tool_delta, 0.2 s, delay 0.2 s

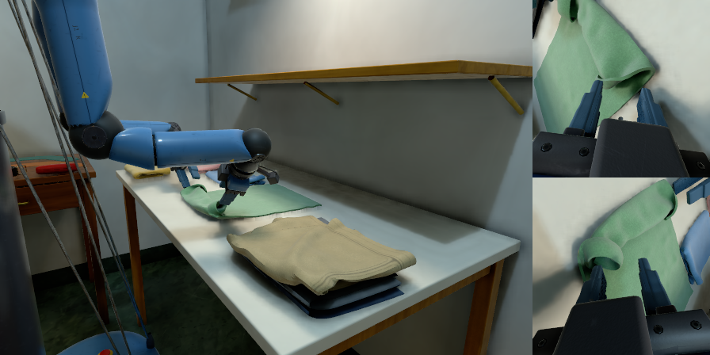R -111 274 904, -39 69 61, -7 -69 72, 42. L -256 300 1132, 42 66 -62, -66 69 29, 45. Base. Camera 350, 0 25 97, 100 0 0

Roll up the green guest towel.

R501502515496502501500 L503493520504502497501 B500500500
